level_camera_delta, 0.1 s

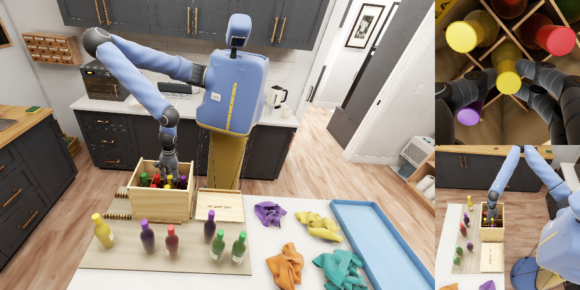R -176 772 725, -2 100 2, -70 -3 71, 16, tips 0 -22 176, 15 18 177, -15 16 178. Base. Camera 1016, 5 59 80, 100 -9 0

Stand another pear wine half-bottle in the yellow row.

R501500501500500500485t500513495i500489496m500488495 B500500500
